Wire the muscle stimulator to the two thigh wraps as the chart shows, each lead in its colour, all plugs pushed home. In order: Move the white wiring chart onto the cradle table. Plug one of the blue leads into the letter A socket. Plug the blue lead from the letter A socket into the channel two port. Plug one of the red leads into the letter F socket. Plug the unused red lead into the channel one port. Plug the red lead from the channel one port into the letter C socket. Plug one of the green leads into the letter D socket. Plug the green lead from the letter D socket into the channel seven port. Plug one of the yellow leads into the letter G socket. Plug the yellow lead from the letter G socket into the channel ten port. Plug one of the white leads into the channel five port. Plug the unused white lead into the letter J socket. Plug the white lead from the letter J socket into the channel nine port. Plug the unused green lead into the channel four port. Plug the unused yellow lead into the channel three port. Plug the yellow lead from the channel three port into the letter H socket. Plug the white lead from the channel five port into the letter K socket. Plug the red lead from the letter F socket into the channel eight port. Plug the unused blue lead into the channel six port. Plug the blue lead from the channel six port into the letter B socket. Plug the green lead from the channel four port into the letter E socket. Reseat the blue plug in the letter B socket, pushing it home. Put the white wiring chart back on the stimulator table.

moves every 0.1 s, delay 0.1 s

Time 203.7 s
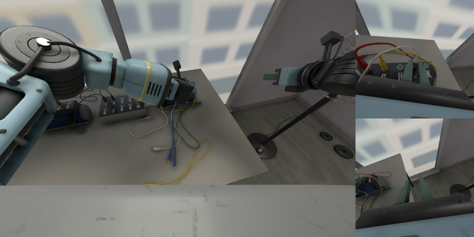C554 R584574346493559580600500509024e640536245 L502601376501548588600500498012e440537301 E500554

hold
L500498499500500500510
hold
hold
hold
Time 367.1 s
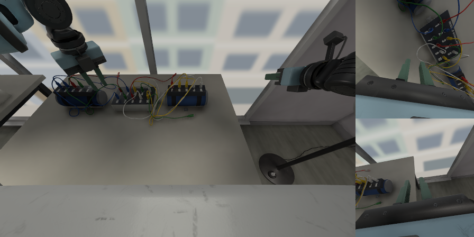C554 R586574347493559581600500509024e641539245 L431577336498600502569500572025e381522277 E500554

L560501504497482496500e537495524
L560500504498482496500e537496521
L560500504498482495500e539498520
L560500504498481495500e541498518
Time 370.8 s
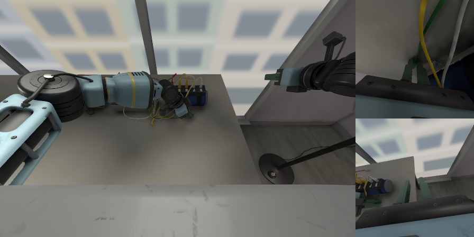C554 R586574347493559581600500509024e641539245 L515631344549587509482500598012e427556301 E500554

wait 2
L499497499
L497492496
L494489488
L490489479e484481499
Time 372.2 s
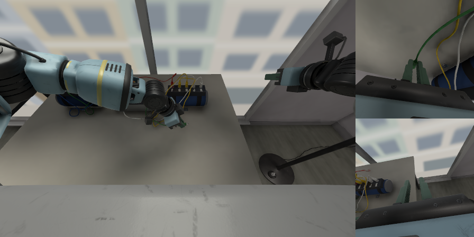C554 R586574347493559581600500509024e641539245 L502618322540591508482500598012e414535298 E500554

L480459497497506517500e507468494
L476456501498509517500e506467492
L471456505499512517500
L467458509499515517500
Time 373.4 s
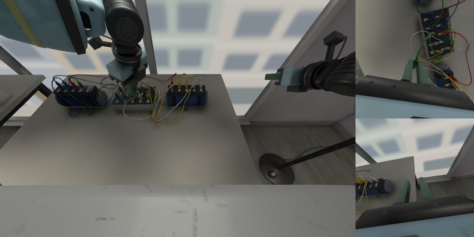C554 R586574346493559581600500509024e641539244 L454578333474595514549500587012e405508286 E500554

L450497522511524513500e461513484
L450498522512523512500e456520481
L450498522513523510500
L451498522514523509500e453525469
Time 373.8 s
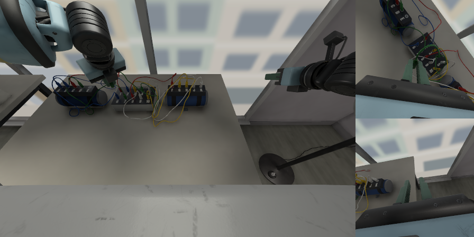C554 R586574347493559581600500509024e641539244 L432577342466585540576500564012e388514279 E500554

L451498522515523508500e454531464
L451498523515522507500
L451499523515521505500
L452502522514521504500
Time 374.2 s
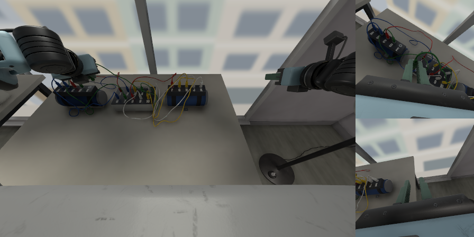C554 R586574346493559581600500509024e641539244 L410576352475570567594500535012e369525263 E500554

L454511520513519503500
L460519517512516501500
L473529511509512500500
L487534505505507500500
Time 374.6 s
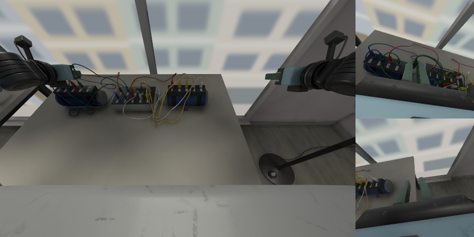C554 R586574346493559581600500509024e641539244 L390581361494554584600501507012e358537248 E500554

L496527502502503500500
L500516501
L501508501
Le501497503
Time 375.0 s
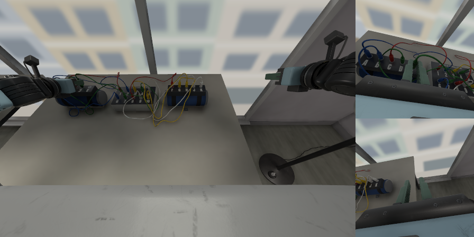C554 R586574346493559581600500509024e641539244 L387592362500550587600501500012e357542247 E500554

L500500500
hold
hold
hold
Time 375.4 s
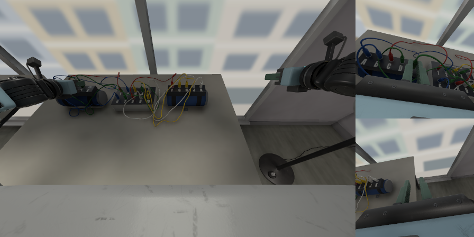C554 R586574347493559581600500509024e641539245 L387593362499550586600501500012e358542247 E500554

L500504502501500499500
L499508505
L500507509
L500503512
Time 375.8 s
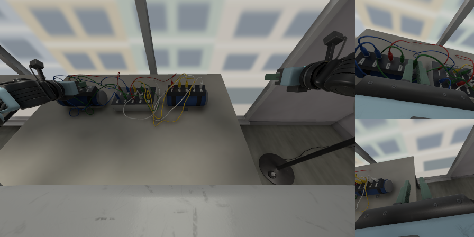C554 R586574347493559581600500509024e641539245 L387595363500550587600500500012e358543248 E500554

L500502512
L500501511
L500501507
L500502503
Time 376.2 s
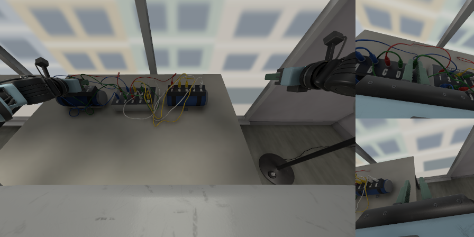C554 R586574347493559581600500509024e641539245 L387596369500549587600500500012e360542253 E500554

L500504501
L500504501
L500504500
L500505500
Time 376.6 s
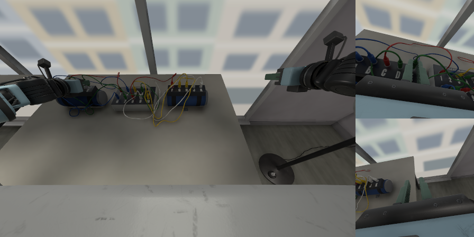C554 R586574347493559581600500509024e641539245 L387597369500549587600500500012e360543254 E500554

L500508500
L500510500500500500500
L500514500
L500515500
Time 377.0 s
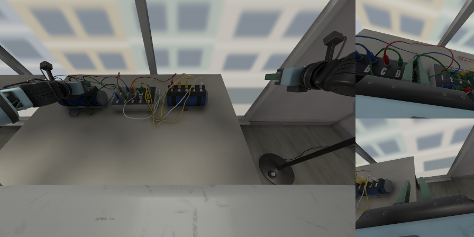C554 R586574347493559581600500509024e641539245 L387599369499548588600500501012e360544255 E500554

L500518500
L500521500
hold
L500517500
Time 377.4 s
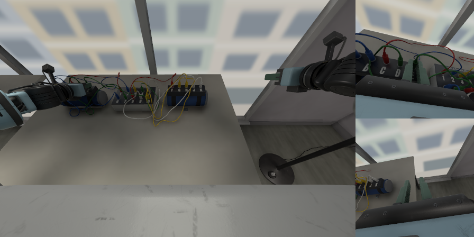C554 R586574347493559581600500509024e641539245 L386600370499546589600500501012e360546255 E500554

hold
hold
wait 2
L500507500
L500499500497500500500
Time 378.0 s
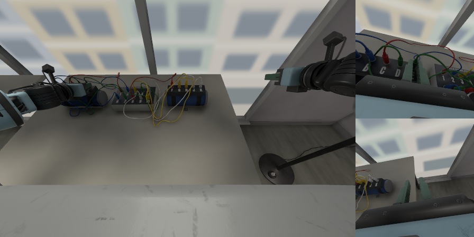C554 R586574347493559581600500509024e641539245 L386600370499546589600500501012e360547255 E500554

L500497500
hold
hold
hold
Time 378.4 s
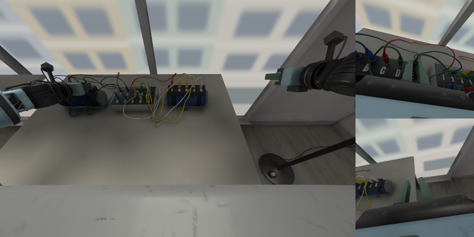C554 R586574346493559581600500509024e641539244 L387600369499549587600500501012e361545254 E500554

hold
L500497500501500500510
hold
hold
hold
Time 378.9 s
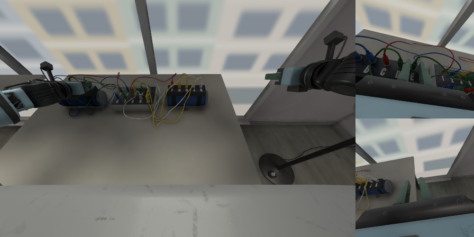C554 R586574347493559581600500509024e641539245 L387599369499548588600500501022e360545254 E500554

L500500495
L500496487
L498484477
L497468469500499500500
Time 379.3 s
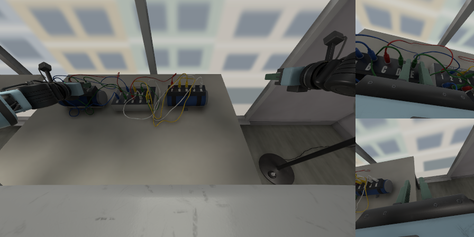C554 R586574347493559581600500509024e641539244 L387598366499548588600500501022e359545252 E500554

L489455474499496500500
L479449488499492500500
L465462501499490500500
L449488508499489500500
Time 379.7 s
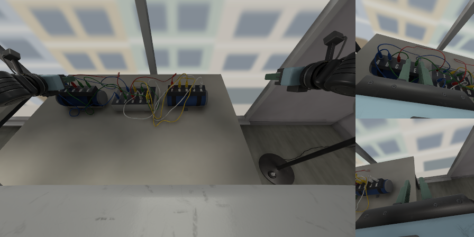C554 R586574347493559581600500509024e641539245 L382580357494548587600500507022e355542239 E500554

L450516508499489499500e500500503
L469535505500491499500e501501508
L486538502500493500500
L495529501
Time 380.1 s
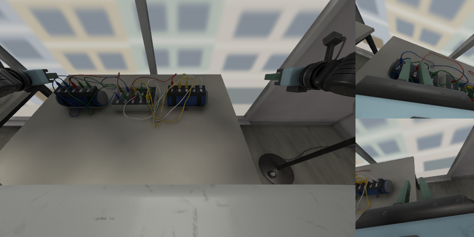C554 R586574347493559581600500509024e641539245 L363584359481550585597499522022e355542240 E500554

L499514501500498500500
hold
L500501500
hold
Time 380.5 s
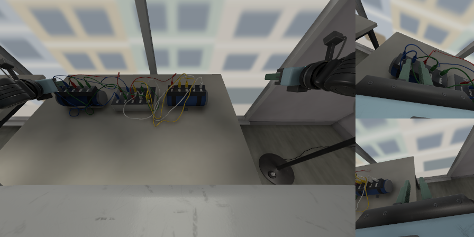C554 R586574347493559581600500509024e641539245 L362592359478550584596499526022e356543242 E500554

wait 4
L500502501
L499505504
L498507507
L498508509
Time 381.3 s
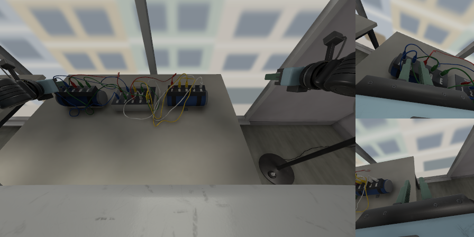C554 R586574347493559581600500509024e641539245 L362593360478550584596499526022e356544243 E500554

L498509509
L498509510500500501500
L498509510
L498509509
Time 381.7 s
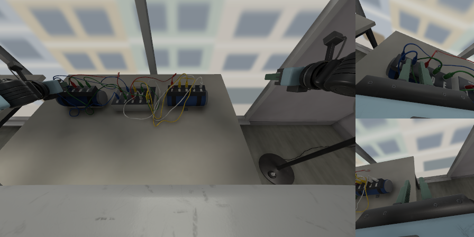C554 R586574347493559581600500509024e641539245 L361597364477550584597500526022e358544247 E500554

L497508508
L498507507
L499505505
hold
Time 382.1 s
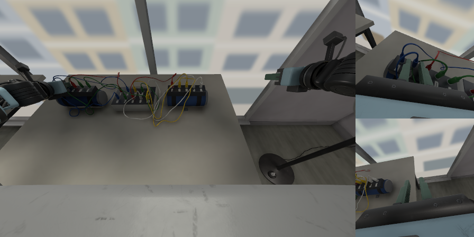C554 R586574347493559581600500509024e641539245 L360601368477550584597500526022e359545252 E500554

hold
L500500500500500500478
hold
L500500500
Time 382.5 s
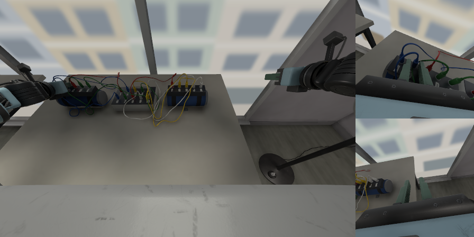C554 R586574347493559581600500509024e641539245 L359601369477550584596500526014e360545252 E500554

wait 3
L500498500
L500495500
L500492500
L500489500
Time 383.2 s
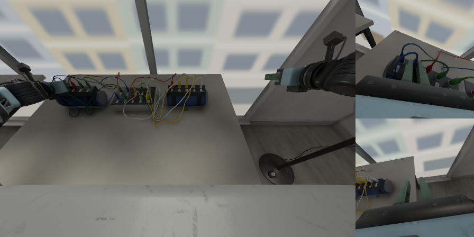C554 R586574347493559581600500509024e641539244 L360601368477550583596500526011e360544252 E500554

L500486500
L500484500
L500490499
L499495500
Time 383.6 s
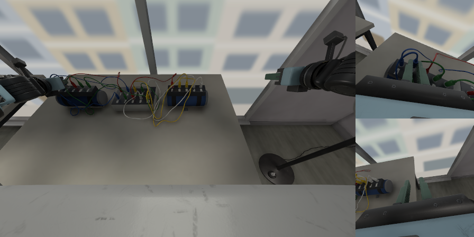C554 R586574347493559581600500509024e641539245 L360596369477549584597500526011e359543252 E500554

L499495500
L500495499
hold
hold
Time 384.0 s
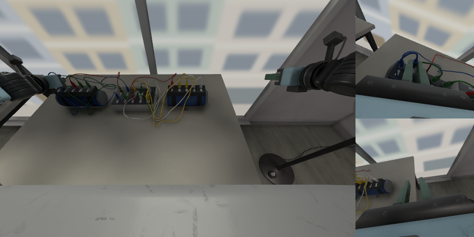C554 R586574347493559581600500509024e641539245 L359594369477550584596500526011e359542251 E500554

hold
hold
hold
hold
L500495500
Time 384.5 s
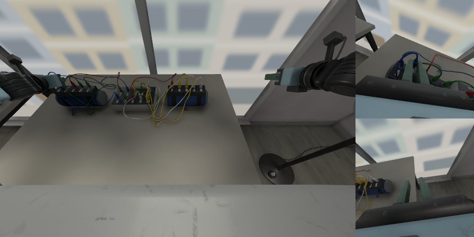C554 R586574347493559581600500509024e641539245 L360593369477550584596500526011e359542251 E500554

L500490500
L500485501
L499483502501500500500
L497489506
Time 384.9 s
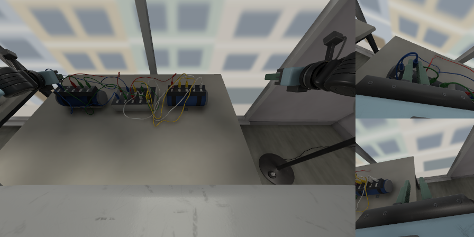C554 R586574347493559581600500509024e641539245 L360588369477549584597500526011e359541250 E500554

L495498510
L497509508
L499517503
L500519500
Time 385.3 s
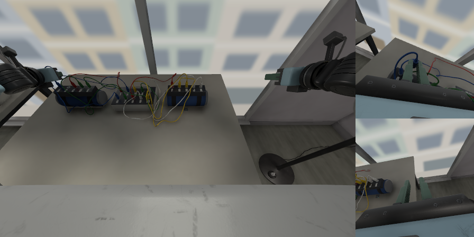C554 R586574347493559581600500509024e641539244 L358589372477549584597500526011e360541252 E500554

L501518498
L504512492
L506505485
L507501482
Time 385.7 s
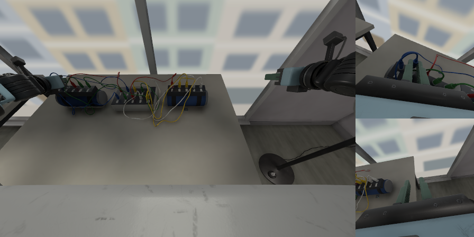C554 R586574347493559581600500509024e641539244 L359596369477549584596500526011e360544252 E500554

L508500482
L508500482
L507501484
L501500495
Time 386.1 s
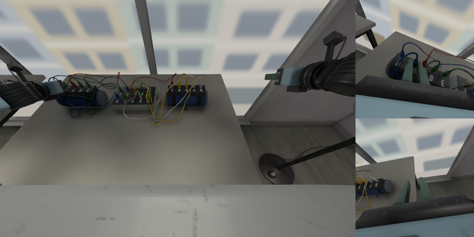C554 R586574347493559581600500509024e641539244 L362596361477549584596500526011e357545245 E500554

L496499507
L493498515
L493498517
L495499514
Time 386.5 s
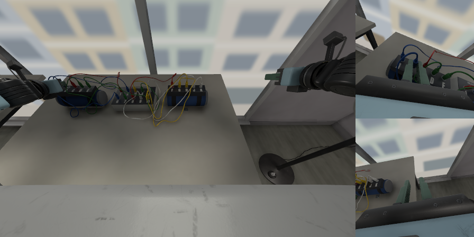C554 R586574347493559581600500509024e641539244 L361595365477549584596500526011e357545246 E500554

L497500510
L498500506
hold
L500499500
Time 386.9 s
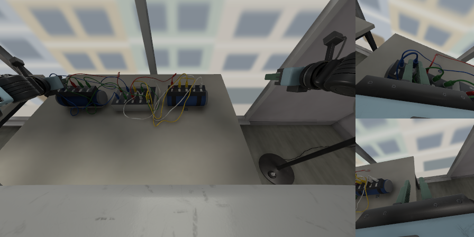C554 R586574347493559581600500509024e641539245 L359595369477549584596500526011e359544250 E500554

hold
hold
hold
L500502499
L501503498
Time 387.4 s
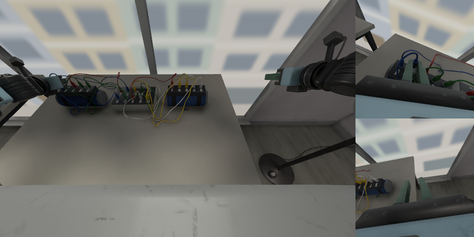C554 R586574347493559581600500509024e641539245 L359595369477549584596500526011e359544250 E500554

L501504498
L500505500
L500505501
L500505501
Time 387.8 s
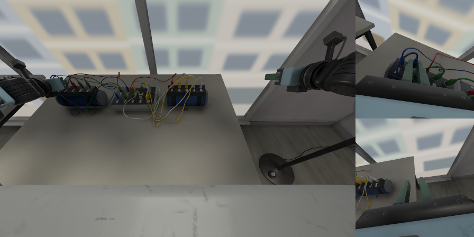C554 R586574347493559581600500509024e641539245 L360597368477549584596500526011e359545250 E500554

L500504501
L500505500
L500507500
L500511499
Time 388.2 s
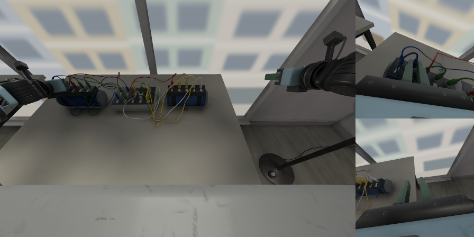C554 R586574347493559581600500509024e641539245 L360599369477548584596500526011e359546251 E500554

L500512499
L500514499
L500517499
L500520499
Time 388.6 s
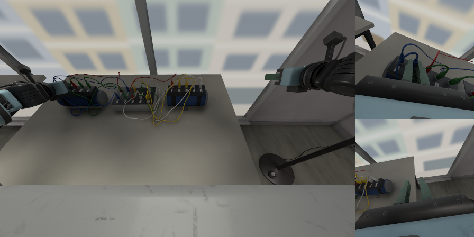C554 R586574347493559581600500509024e641539245 L359600369477547585596500526011e359547252 E500554

L500520499
hold
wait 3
L500507499497500499500
L500500499
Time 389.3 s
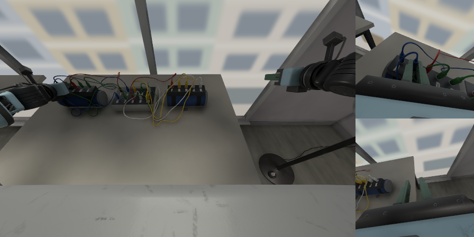C554 R586574347493559581600500509024e640539245 L359602369476546586596500527011e359548252 E500554

L500498499498500500500
hold
hold
hold
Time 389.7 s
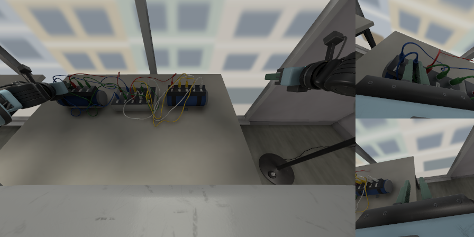C554 R586574347493559581600500509024e641539244 L360601368476548585596500527011e359547251 E500554

hold
L500498499500500500511
hold
hold
hold
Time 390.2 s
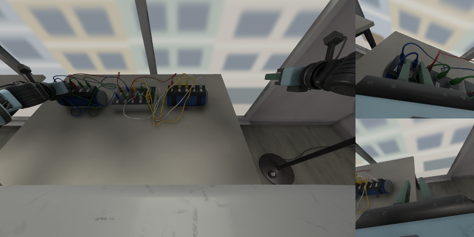C554 R586574347493559581600500509024e641539245 L359601368477548585596500527022e359547251 E500554

L501498497
L503496490
L505487481500500500538
L508475471
